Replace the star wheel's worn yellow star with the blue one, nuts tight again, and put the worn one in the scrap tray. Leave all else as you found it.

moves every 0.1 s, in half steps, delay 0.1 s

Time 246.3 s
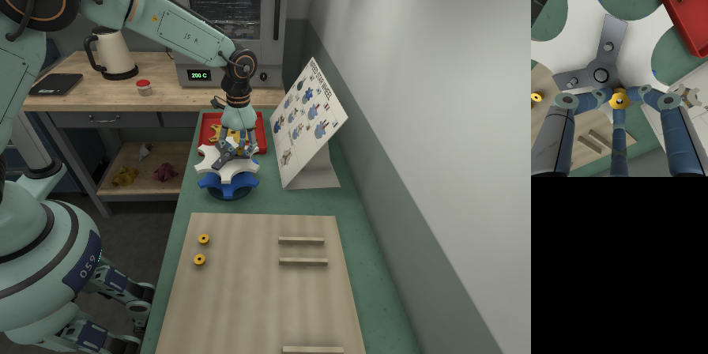C544 R484623402500600500596500527020t500481645i517509646m485508645e417520362

R500498504500610498500
R500498504500612498500
R502498504500612500500
R502498504500612500500
R502498502500610498500i475483482
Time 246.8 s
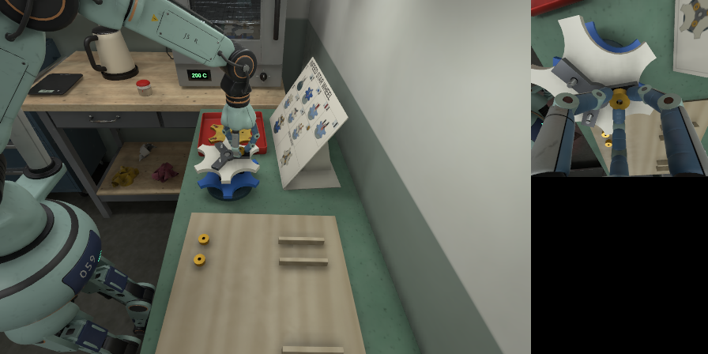C544 R484623402500600500572500431020t500482645i517510646m484508645e417520362

R502498502500612498500
R502498502500612498500
R502498502500610500500t500515493i480487488m519489489
R502498502500606500500t500505498i493495497m507496497
R502498502500596498500t500499500i500501500m499500500
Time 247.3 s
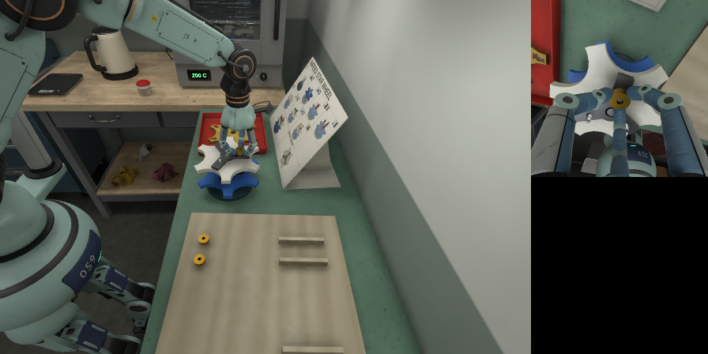C544 R483623402500600500478500402021t500482645i517509646m485509645e417520362

R502498502498562498500t500497500i502502500m497501500
Rt500495500i503503500m495501500
R502500500t500492501i505504500m492502500
Rt500494501m493503500
Rm496503501
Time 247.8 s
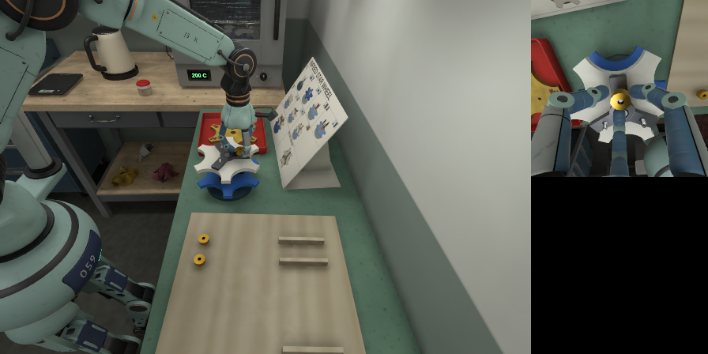C544 R484623402500600500444500417034t500474646i522513647m478512646e417520362

R500498500500492500500
R500482500500456500500
R498464500500416502500
R497456494500394502500
R496458485502388502500t500498500i501500500m499500500
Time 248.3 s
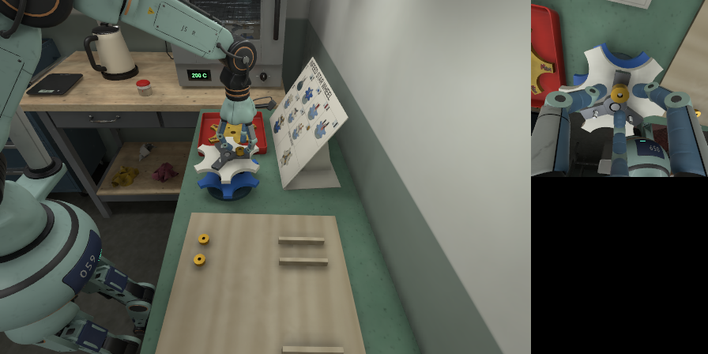C544 R484617402500600500484500401040t500473646i524514647m476514647e416519362

R488472462502388502500
R479484437500388500500t500499500
R471494418500388500500
R466498408500386502500
R465500401500384502500
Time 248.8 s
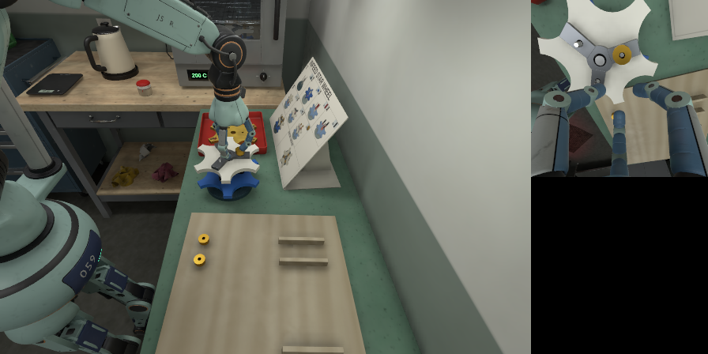C544 R478612387501600501578500437042t500471646i525514647m475514647e409512354

R467500404500384502500
R468504408498384502500
R470508412498382500500
R472514422500382502500
R477520433500384502500
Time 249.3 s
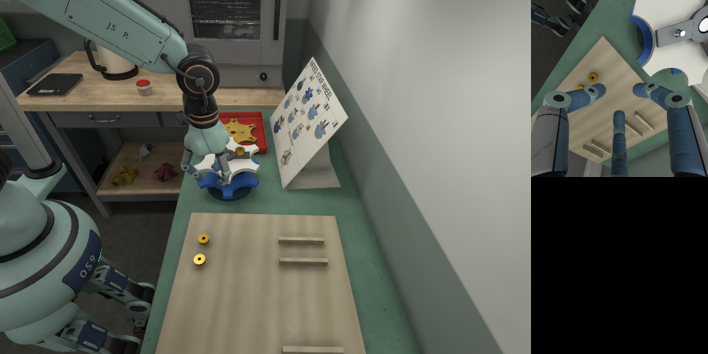C544 R470613362501600501592499539042t500471646i525514647m475514647e399505343

R482530444498384500500
R483536452498382500500
R484542462498382502500
R489546469500386502500
R493550475500384500500
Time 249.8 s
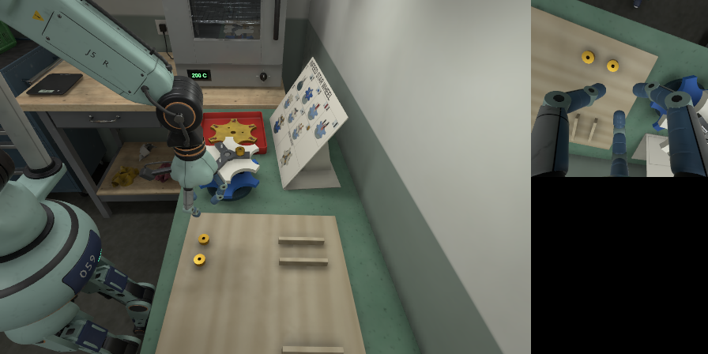C544 R465623349500600500508500600042t500471646i525514647m475514647e398504339

R494554481500384500500
R495560487500382500500
R497562492500386500500
R498560496500394498500
R498552498500410498500
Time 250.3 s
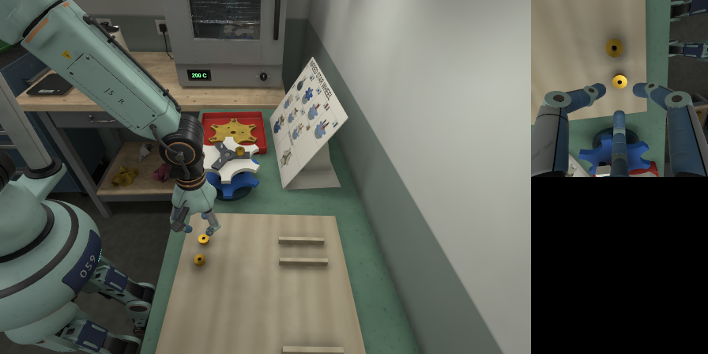C544 R464638345500600500416500555042t500471646i525514647m475514647e407508338

R498530500500446500500
hold
hold
hold
R500514500
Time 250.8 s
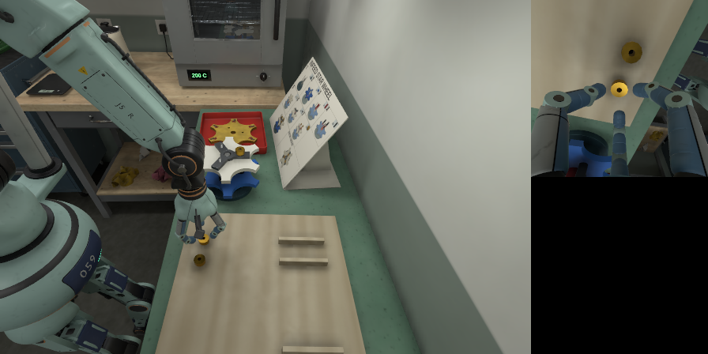C544 R463644345500600500403500524042t500471646i525514647m475514647e412511339

R502528500
R502530500
R500526502
R498526502
R500522500t500506500i495497500m506497500
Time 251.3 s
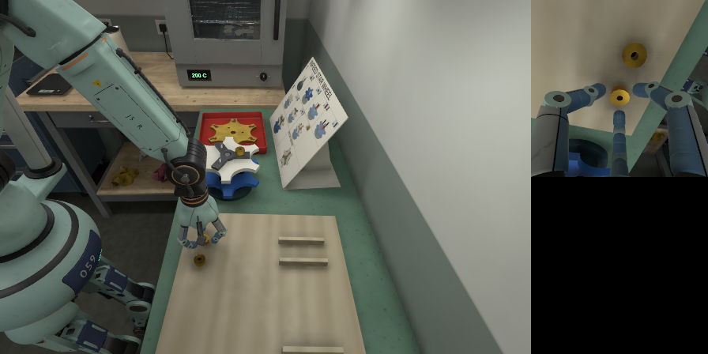C544 R463650345500600500403500525042t500471646i525514647m475514647e416514339

R500514498t500512500i489494500m511494500
Rt500512500
R500500500t500503499i495497498m506497498
Rt500507496i490494494m511494494
Rt500512493i484491490m517490490
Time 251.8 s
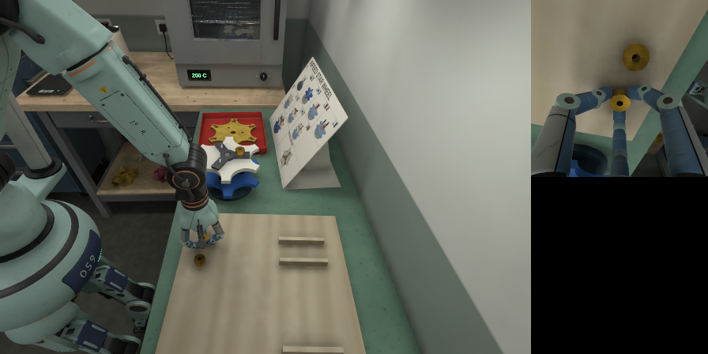C544 R463653345500600500403500525024t500480647i518510647m482510647e418516339

Rt500513494i483491491m517490491
R500496500i484492492
R500490500
R500476500
R500458500
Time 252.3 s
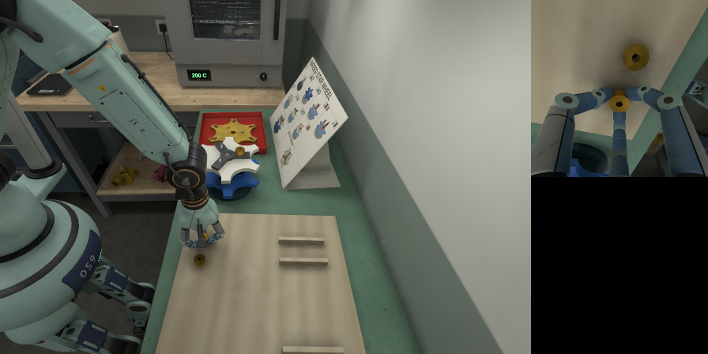C544 R463651345500600500403500525021t500481646i517509646m483509646e418515339

R500432500
R500408502500498500500
R501394510
R504390523500496500500
R506404551500492500500
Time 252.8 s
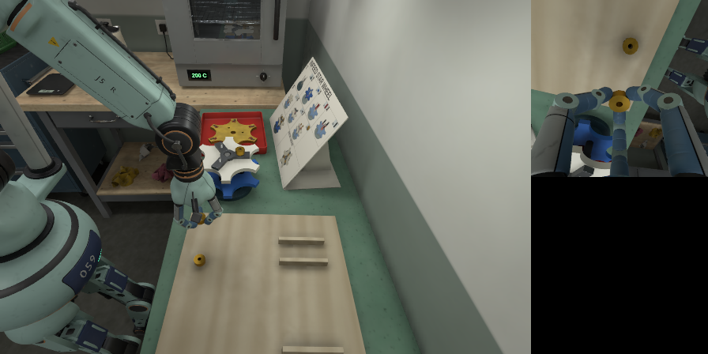C544 R464629346501600500403501524021t500481646i517509646m483509646e403506338

R509422578500486502500
R515452600500482502500
R518478613500480502500
R517494617500480500500
R515498616502480500500
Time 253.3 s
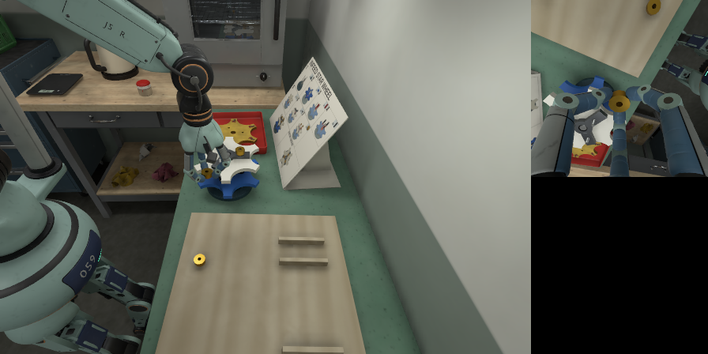C544 R467614371500600499400500509021t500481646i517509646m483509646e397504344

R513502600502482500500
R511504582502486500500
R508510555502492500500
R505516529502496500500m516489490
R503520512
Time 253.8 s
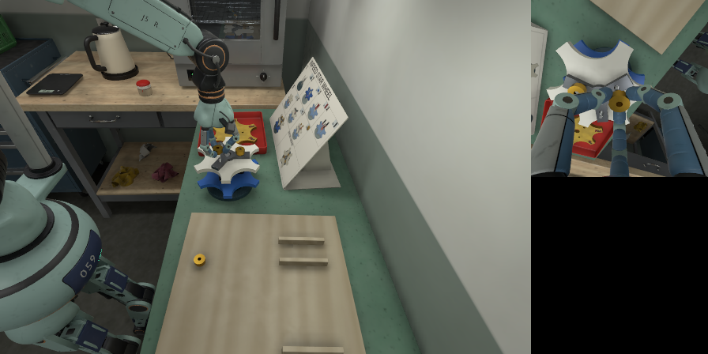C544 R470615392500600499400500496021t500481646i516509646m483509646e404509354

R500520504
hold
R500504500
hold
hold
R500504498
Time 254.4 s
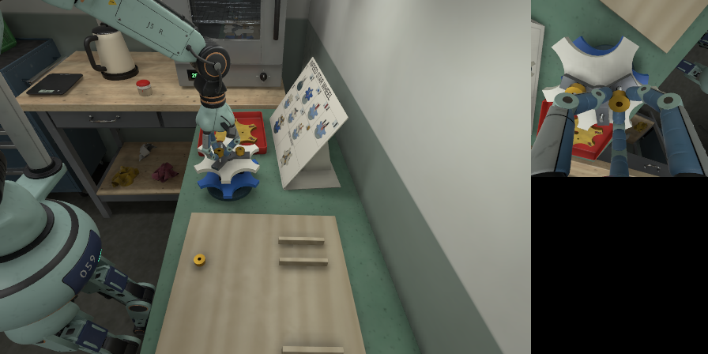C544 R470619393500600500400500496021t500481646i516509646m483509646e406510355

R500508498
R500512500
R500512500
hold
hold
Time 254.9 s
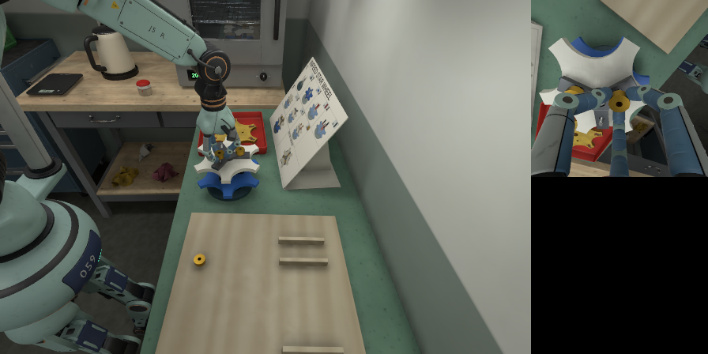C544 R470621393500600500400500496021t500481646i516509646m483509646e407511356

hold
R500506500t500513494m517490490
R500510500500504500500
R500510500500528500500
R500506500500556498500
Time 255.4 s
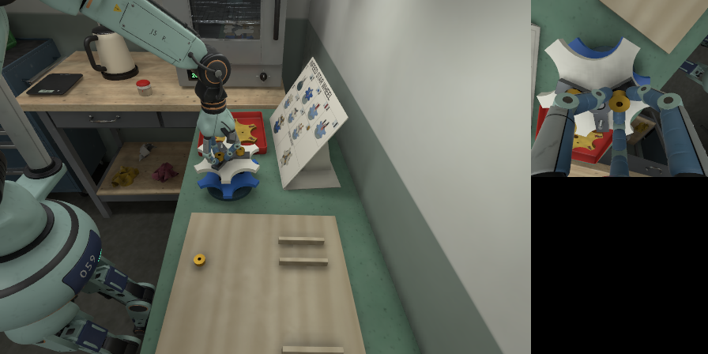C544 R470623393500600500400500500021t500481645i517509646m483509646e407511356

R500504500500584498500t500513494i483491491m517489490
R500504500500606500500
R500502500500616500500
R500502500500616500500
R500504500500614500500
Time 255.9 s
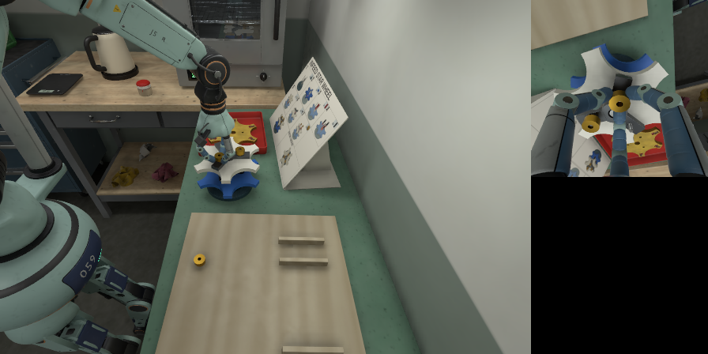C544 R470623393501600500436500577021t500481645i517508646m484509646e407511356

R500504500500614500500
R500502500500616500500
R500502500500618500500
R500504500500616500500i482493491m516488490
R500504502500616500500
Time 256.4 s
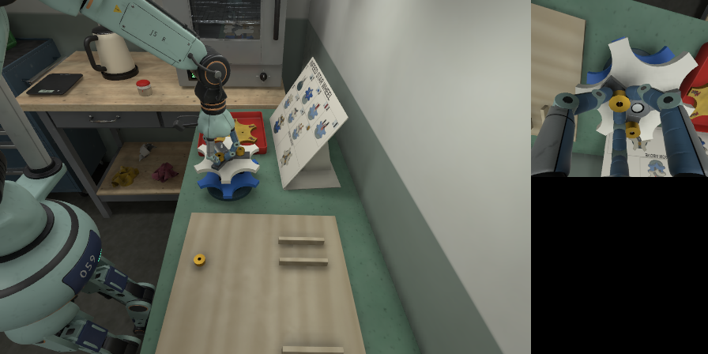C544 R470623393500600500537500593021t500481645i517508646m484509646e408511356

R500502502500614500500
R500502500500616500500
R500504500500616500500
R500504502500616498500
R500502502500616498500
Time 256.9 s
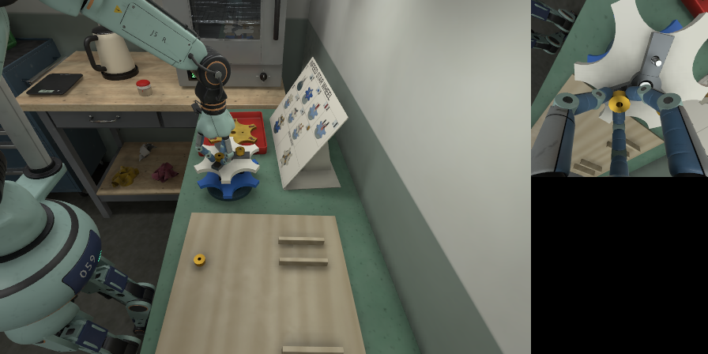C544 R470623393500600500599500512021t500481645i516508645m483508646e408512356

R500502502500616500500
R502504500500614500500
R502502500500616500500
R500502502500616498500i484492492
R500504502500616498500
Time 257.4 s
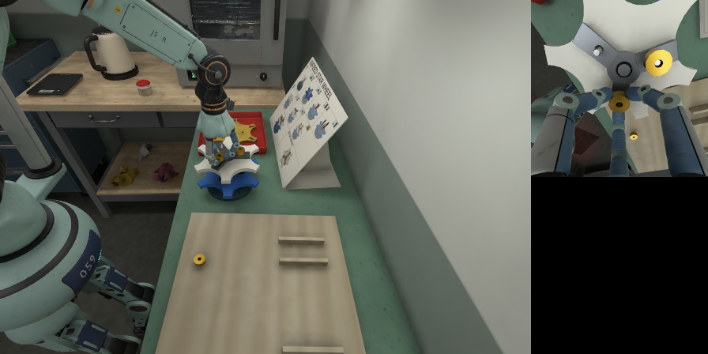C544 R470623393500600500558500419021t500481645i516509645m483508646e408512356

R500502502500616500500
R502504502500616500500t500510495i488494494m514492493
R502504500500612500500t500503499i496498498m505497498
R500502500500598500500t500499500i501500500m499500500
R500502500500562500500t500496500i502501500m497501500
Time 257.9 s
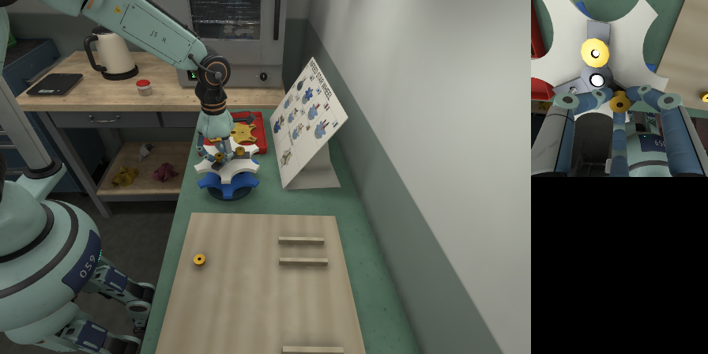C544 R470623393500600500458500409022t500481646i517509646m483510646e408512356

Rt500495500i504503500m495501500
R500502500498504500500t500493500i506505500m494503500
Rt500495501
Rt500497501m497503501
R500500500500492500500i501501501
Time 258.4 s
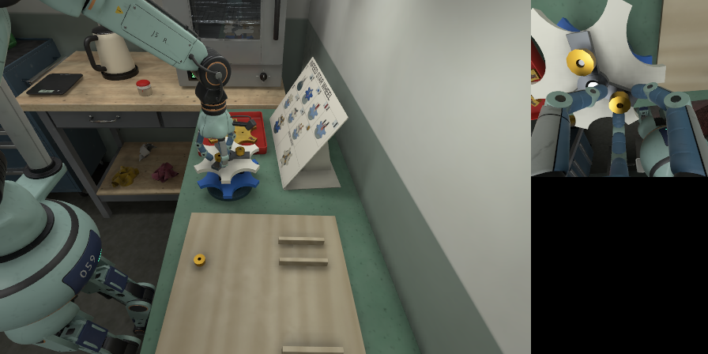C544 R470623393500600500442500419037t500473646i524514646m476512646e408512356

R500498500502450500500t500499500
R500498500502406500500
R500498500500384500500
R500500500500380500500
R500500502500380500500
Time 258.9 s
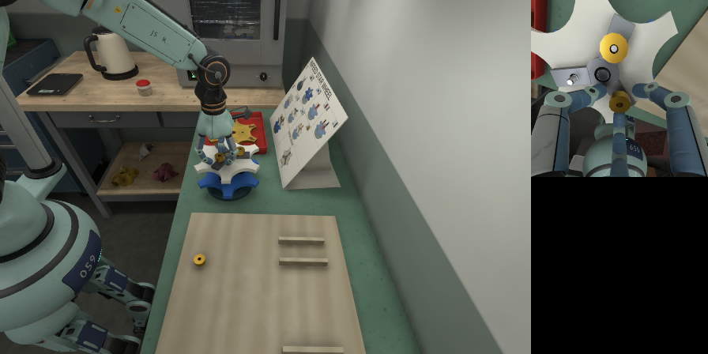C544 R470623393500600500508500400040t500472646i524514647m475514647e408511356

R500498500500382502500
R500498500500378502500
R502500500500378502500
R500500500500380500500
R500498500500380500500
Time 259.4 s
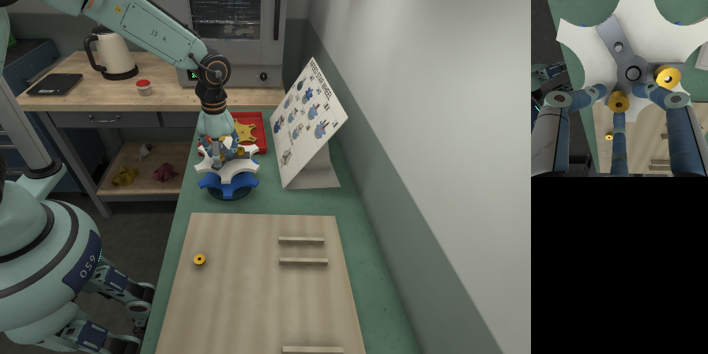C544 R470623393500600500593500464040t500472646i524514647m475514647e408512356

R500498500500380502500
R500498500500380502500
R500500500500380502500
R500498500500380500500
R500498500500380500500
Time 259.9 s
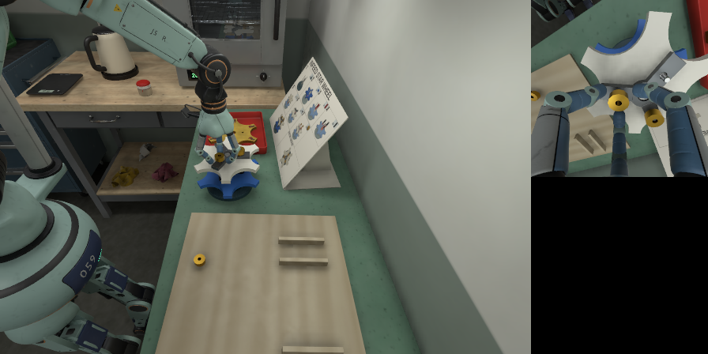C544 R470622393500600500573500568040t500472646i524514647m475514647e407511356

R500498500500380502500
R500500500500382502500
R500500500500380500500
R500498500500380500500
R500498500500378502500
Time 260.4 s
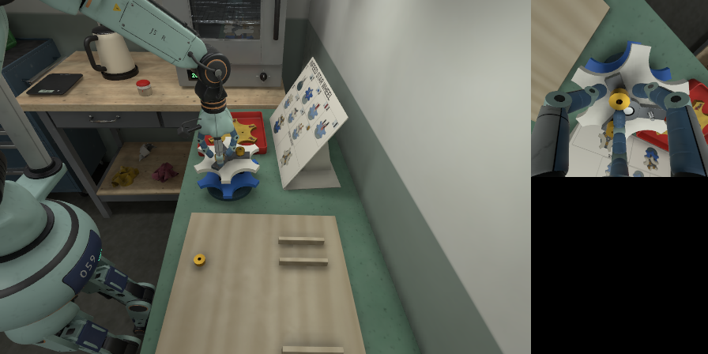C544 R470622393500600500471500596040t500472646i524514647m475514647e407511356

R500500500500380502500
R500500500500382500500
R500498500500382500500
R500498500500390500500t500505501i494497500m506497500
R500500500500428500500t500511501i489494500m511494500
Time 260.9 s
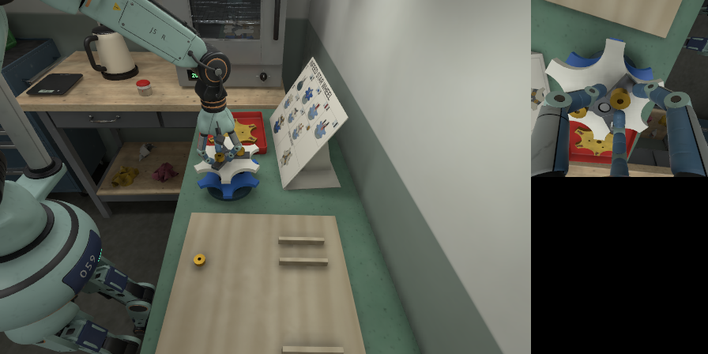C544 R470622393500600500401500516039t500472646i524514647m475514647e407511356

Rt500512500i490494500m511494500
R500500500500496500500t500505498i494496497m506496497
Rt500507496i489493494m510494494
Rt500509494i486491491m513493491
R500498500500508500500m512493493
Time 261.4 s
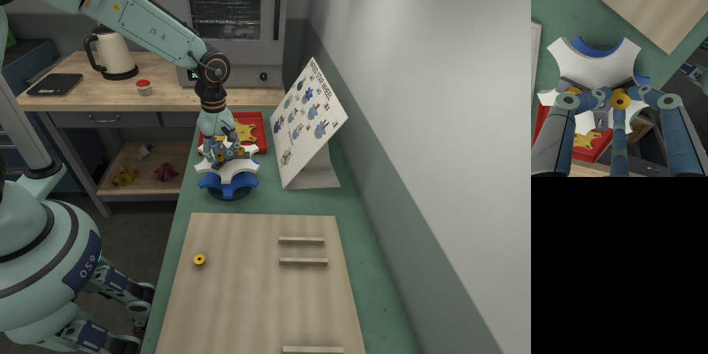C544 R470622393500600500400500495022t500481646i517510647m484509646e407511356

R500498500500546500500i487492493
R500498500500588500500t500509496m511494494
R500498500500610498500t500510496i486492493m512493494
R500498500500612498500t500511495i484491491m514492492
R500498500500610500500t500513494i482490490m516491491
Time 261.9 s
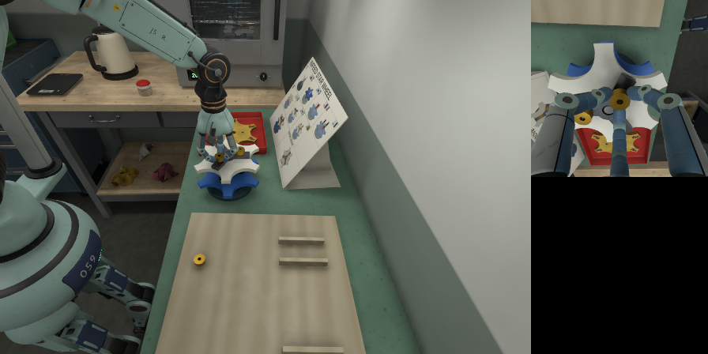C544 R470622393500600500418500557022t500481646i517509646m484509646e407511356

R500498500500610500500t500514494
R500498500500614498500i482490490
R500498500500612498500
R500498500500610500500
R500498500500610500500
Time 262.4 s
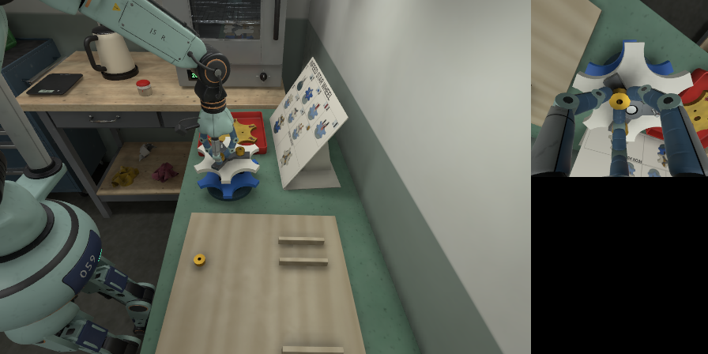C544 R470622393500600500507500600021t500481646i517510646m484509646e407511356

R500498502500610500500
R500498502500612498500
R500498502500614498500
R500498502500612498500
R500498502500610500500
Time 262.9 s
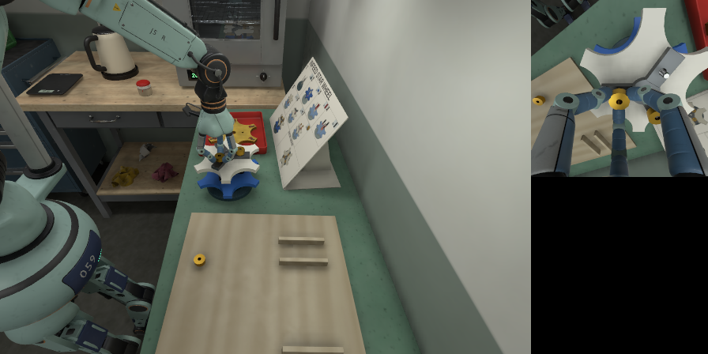C544 R470622393500600500590500544021t500481646i516510646m484508646e407511356

R500498502500610500500
R500498502500612498500
R500498502500612498500
R500498502500610498500
R502498502500612498500i483488490m517491491
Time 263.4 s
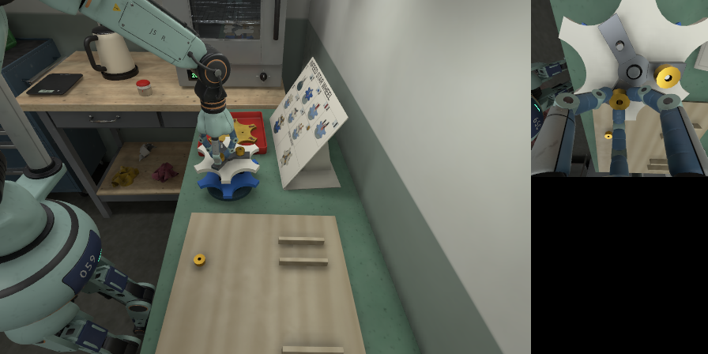C544 R470622393500600500584500446021t500481646i516510646m484508646e407511356

R502498502500612498500
R502498502500610500500
R502498502500610500500
R502498502500612498500t500510495i487491493m514493493
R502498500500608498500t500503499i495497498m505497498
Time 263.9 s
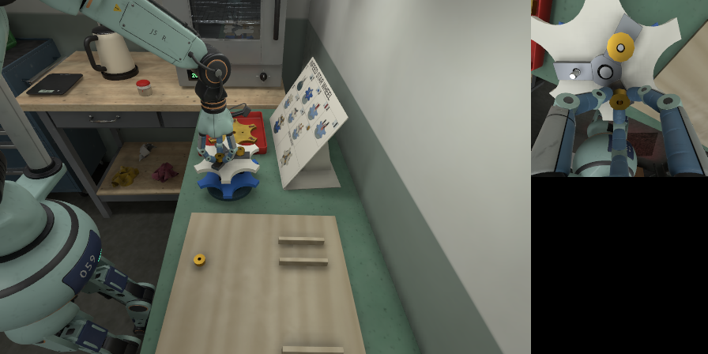C544 R470622393500600500496500400021t500481646i516510646m484509646e407511356

R502498500500598498500t500499500i501500500m499500500
R502498500500562500500t500497500i502501500m497501500
Rt500495500i504502500m496502500
Rt500492500i507504499m493503499
Rt500494501i506503500
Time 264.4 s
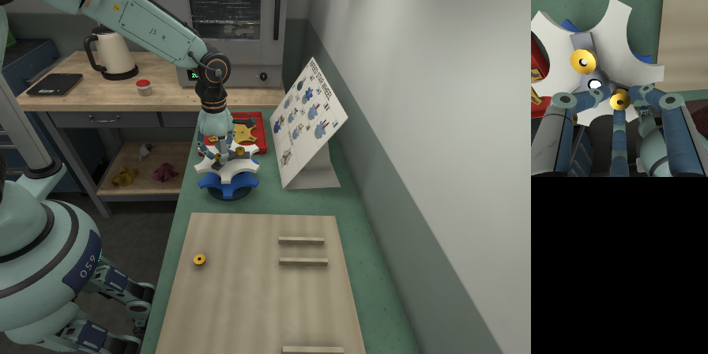C544 R470622393500600500442500419030t500477646i519512647m480511647e407511356

Rt500497500m497502500
R500500500500492500500
R500500500500450500500
R500500500500406500500
R498500500500384500500
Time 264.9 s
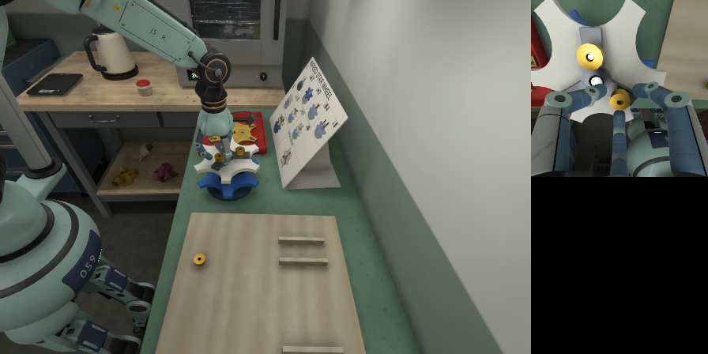C544 R470622393500600500464500407039t500472646i524514647m476514646e407511356

R500500500500380500500
R500500500500380500500
R500500500500382502500
R500500500500380502500
R500500500500382500500
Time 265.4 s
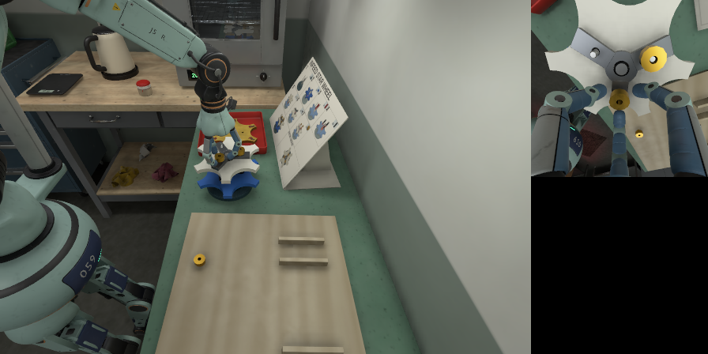C544 R470622393500600500569500427039t500472646i524514647m476514646e407511356

R500500500500382500500
R500500500500380502500
R500500500500380502500
R500500500500380502500
R500500500500380500500
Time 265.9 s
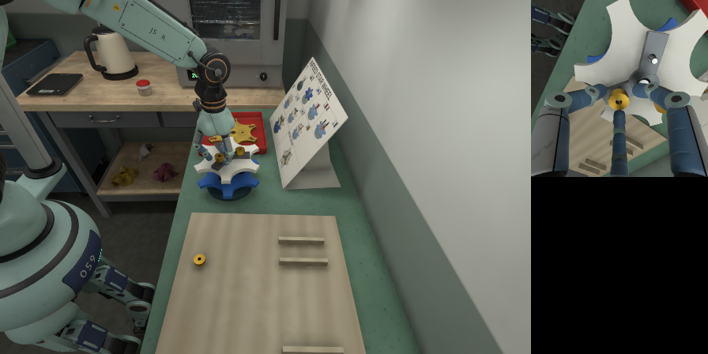C544 R470622393500600500596500529039t500472646i524514647m476514646e407511356

R500500500500378500500
R500500500500380502500
R500500500500380502500
R500500500500380500500
R500500500500380500500
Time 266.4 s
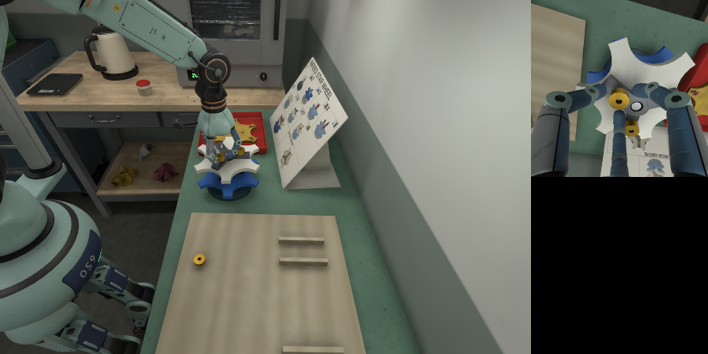C544 R470622393500600500515500599039t500472646i524514647m476514646e407511356

R500500500500380500500
R500500500500380502500
R500500500500380502500
R500500500500380500500
R500500500500382500500
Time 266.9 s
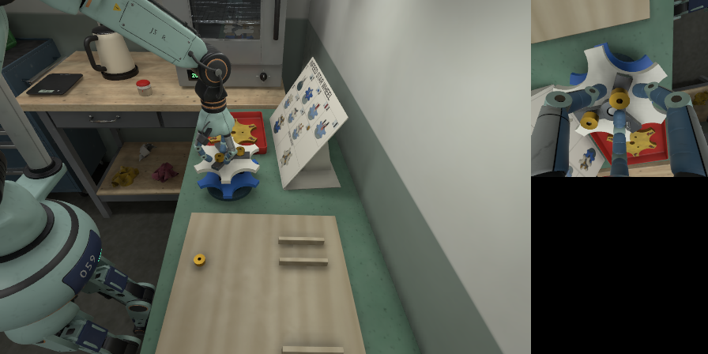C544 R470622393500600500418500557039t500472646i524514647m476514646e407511356

R500500500500388500500t500505500i495497500m505497500
R500500500500428500500t500511500i490494500m510494500
R500500500500474500500t500511500i490494500m510494500
Rt500502499i496498498m504498498
Rt500505497i491495495m508496495
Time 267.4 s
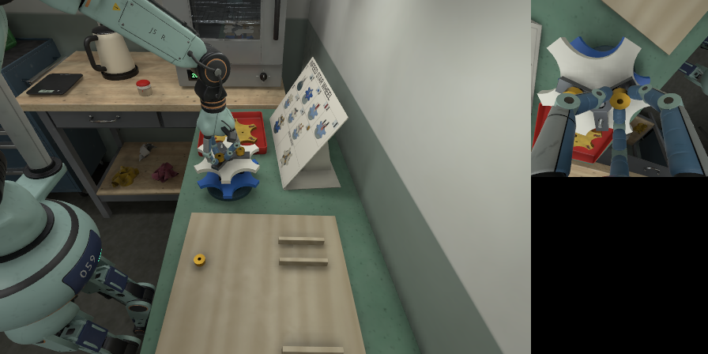C544 R470622393500600500400500495023t500481647i518510648m483510647e407511356

Rt500511494i484491491m514492491
R500500500500508500500t500509496i487493493m511494494
R500498500500546500500
R500498500500588500500
R500498500500608498500i487493493m512494494
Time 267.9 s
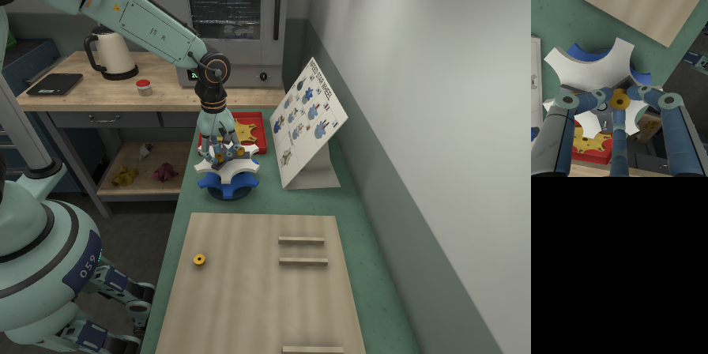C544 R470622393500600500402500518022t500481645i518509646m484509645e407511356

R500498500500610498500t500510495i485492492m513493493
R500498500500612500500t500511495i483491491m515491492
R500498500500614500500t500512494i482491490m516491491
R500498502500612500500
R500498502500610500500
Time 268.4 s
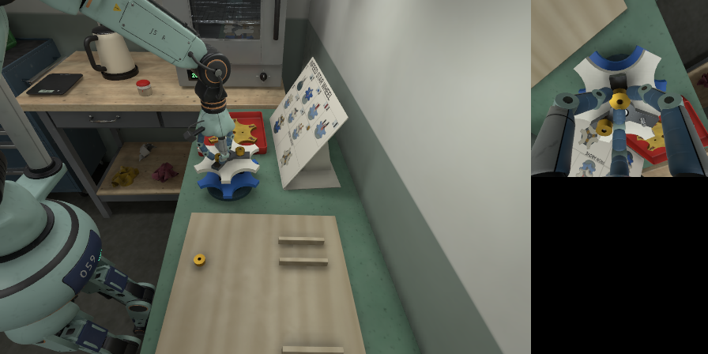C544 R470622393500600500466500594021t500482645i518509646m484509645e407511356

R500498500500610498500
R500498502500612498500
R500498502500610500500
R500498502500610500500
R500498502500612498500i482493491m516492492
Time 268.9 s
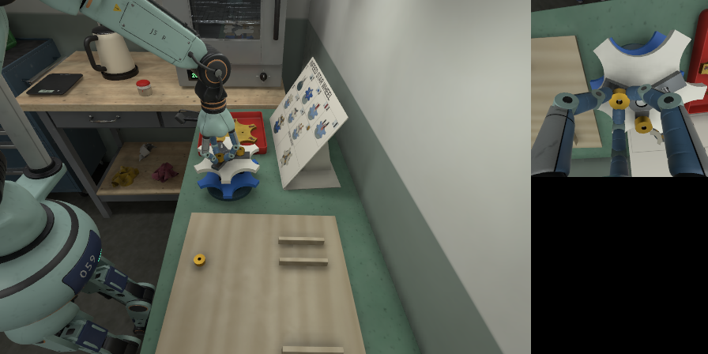C544 R470622393500600500563500577021t500481645i517508646m484508645e407511356

R500498502500612498500
R500498502500612500500
R502498502500612500500
R502498500500612498500
R500498500500612498500i484491491m517493491
